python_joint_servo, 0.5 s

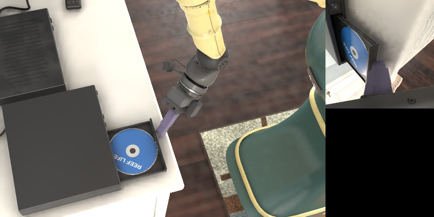R joints 23 72 1 126 137 57 73, 499 -34 25, 62 38 -69, -59 -36 -73, 0. Torso joints 774. Camera 687 421 1096, -17 -42 -89, -96 28 5
arm.servo_j([0.402, 1.250, 0.024, 2.192, 2.386, 0.996, 1.272])
arm.gripper.move(0.000)
torso.move(0.774)

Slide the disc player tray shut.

arm.servo_j([0.297, 1.240, 0.081, 2.020, 2.626, 0.868, 1.396])
